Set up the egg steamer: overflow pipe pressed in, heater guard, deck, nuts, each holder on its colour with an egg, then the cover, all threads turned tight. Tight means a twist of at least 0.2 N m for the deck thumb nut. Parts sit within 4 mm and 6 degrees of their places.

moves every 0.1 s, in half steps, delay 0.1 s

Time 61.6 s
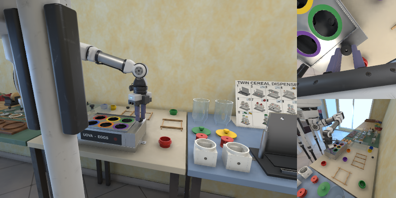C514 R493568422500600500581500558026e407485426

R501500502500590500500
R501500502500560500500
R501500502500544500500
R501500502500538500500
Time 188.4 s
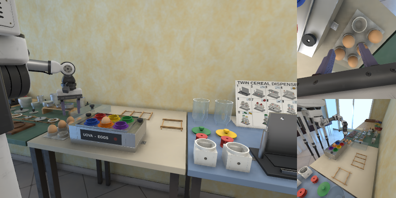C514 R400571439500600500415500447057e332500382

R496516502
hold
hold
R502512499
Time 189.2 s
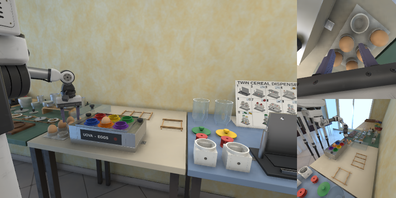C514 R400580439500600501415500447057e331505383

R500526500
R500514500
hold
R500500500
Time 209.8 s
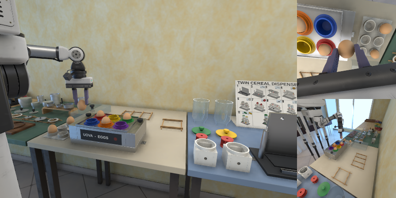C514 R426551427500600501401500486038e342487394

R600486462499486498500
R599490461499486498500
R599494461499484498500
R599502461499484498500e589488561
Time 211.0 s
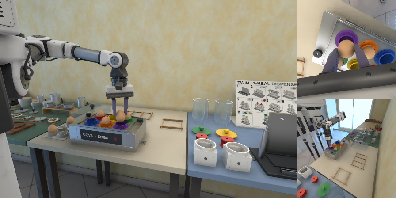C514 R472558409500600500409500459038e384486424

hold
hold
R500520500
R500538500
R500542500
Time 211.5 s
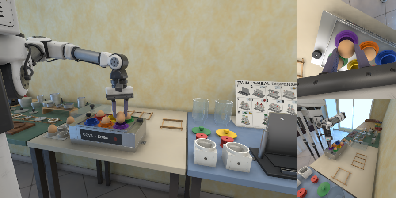C514 R472562409501600500409501459038e385488424

R500536500
R500522500
hold
hold
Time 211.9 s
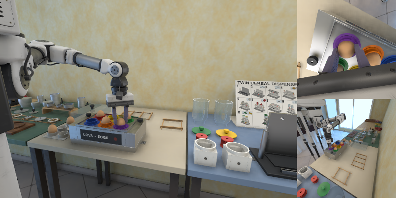C514 R472567409501600500409501459038e385490425

hold
R500500500500500500519
hold
hold
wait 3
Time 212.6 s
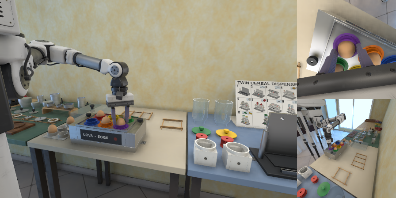C514 R472567409501600500409501459057e385490425

R500488500
R500468500
R494454501500498500500
R481450503500496500500
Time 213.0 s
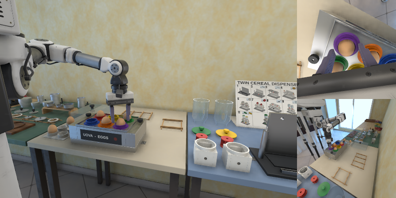C514 R472562409501600500409501459057e384487424

R457458509500492500500
R427470516500488500500
R407484520500488500500
R398494521501488502500
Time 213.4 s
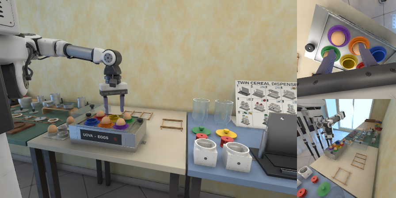C514 R460554411501600501412501453057e368484416

R398502521501488502500
R399508522500490500500
R399510522498490501500
R399512522498490501500
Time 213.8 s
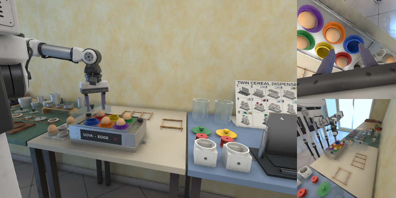C514 R438555416501600501416501446057e346487399

R399516522501490502500
R399518522501490502500
R400520521501490502500
R400522521500488500500
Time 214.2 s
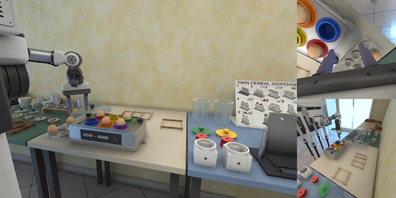C514 R415559421500600501420501440057e332492380

R400526521500488500500
R402530521501488502500
R407534520501490502500
R413540519499490503500
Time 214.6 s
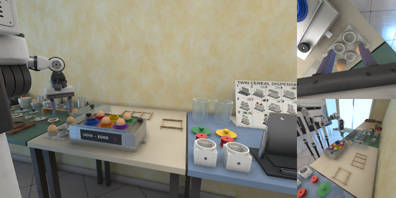C514 R394565425500600501426501433057e325496364

R432542516498490501500
R457538509500492500500
R480528504501494502500
R492512502
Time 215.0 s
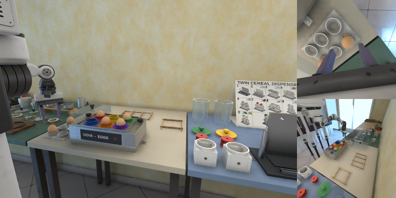C514 R381573428500600500430500428057e324500360

hold
hold
hold
hold
R502512499
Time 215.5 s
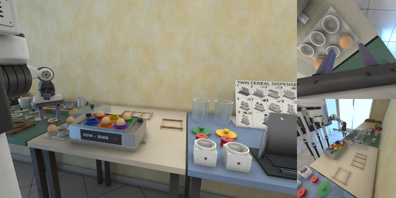C514 R380574428499600501431500428057e324500360

R502526499
R503536501
R501538502
R500532500
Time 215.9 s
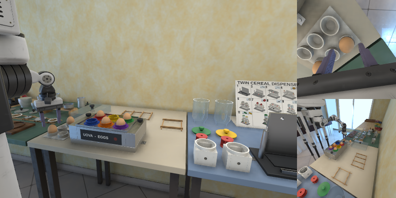C514 R380581428499600500431500428057e324504361

R500526500
R500516500
hold
hold
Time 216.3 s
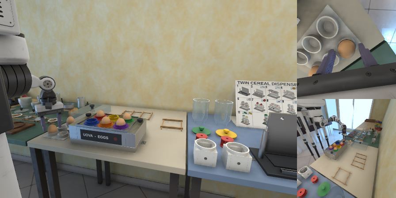C514 R380585428499600500431500428057e324506362

hold
hold
R500500500500500500497
R500500500500500500496
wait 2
R500500500500500500497
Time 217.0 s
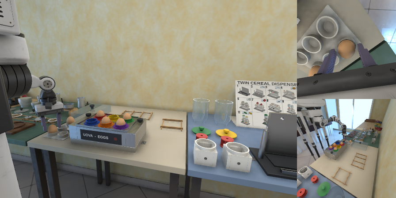C514 R380585428499600500431500428053e324506361

hold
R500500500500500500497
hold
R500500500500500500497
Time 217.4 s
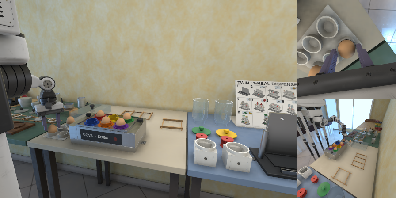C514 R380585428499600501431500428047e324506361

hold
R500500500500500500497
hold
R500500500500500500497
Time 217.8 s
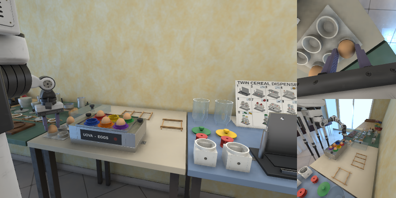C514 R380585428499600501431500428041e324506361

hold
R500500500500500500497
hold
R500496500
R500478500
R502458499
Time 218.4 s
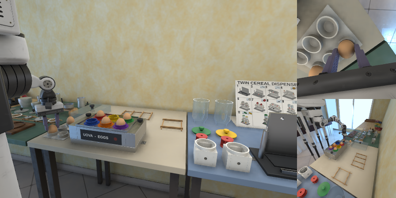C514 R380584428499600500431500428038e324504361

R510434497500502500500e502472495
R524418494500504500500
R545420492500504500500
R566430487500504500500
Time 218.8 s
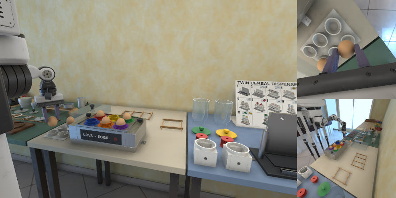C514 R384569427499600501430500429038e325497362

R580444484499506498500
R588454482499506498500
R594466481500504500500
R597476482500506500500
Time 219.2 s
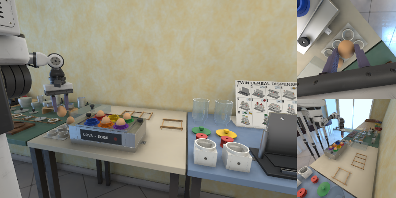C514 R402557424500600501427500432038e330490374

R599484481499506498500
R598490479499506498500
R594500481500506500500
R588510482500506500500
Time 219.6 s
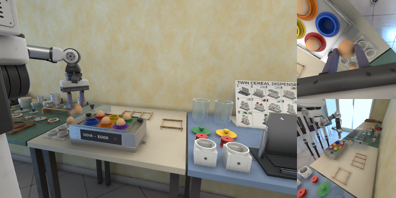C514 R424554420500600501424500435038e341486392

R564518488
R537520494501504497500
R517514498
hold
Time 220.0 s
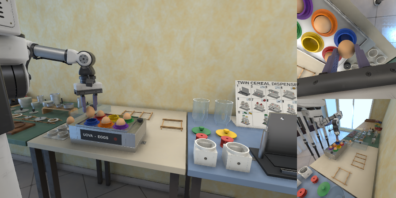C514 R436558417500600501422501438038e348486401

R500500500
hold
R500502500
R500518500
R498536501
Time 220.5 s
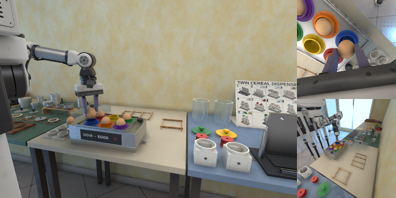C514 R436558417500600501422501438038e348487401

R497542499
R499538498
R502522499
hold
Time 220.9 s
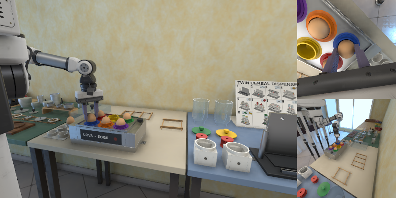C514 R436567417500600501422501438038e349491403

hold
hold
R498500501498500501519
hold
R500500500500500500500
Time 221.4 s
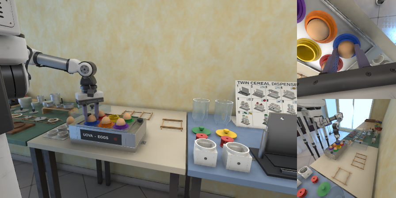C514 R436567417500600500422500438038e349491403

hold
hold
hold
R500488500
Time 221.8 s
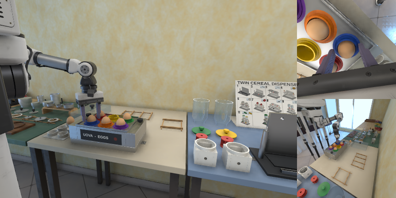C514 R436567417500600500422500438057e349491403

R500466500
R494452506
R482450514
R462462531
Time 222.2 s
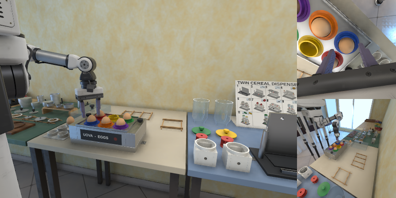C514 R435559418500600500422500438057e347487400

R438480554
R424498566
R417510569
R418516571
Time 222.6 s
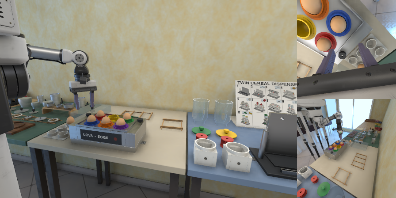C514 R421556430500600500422500438057e339489391

R418522571501500502500
R419528568
R420534567
R424540566
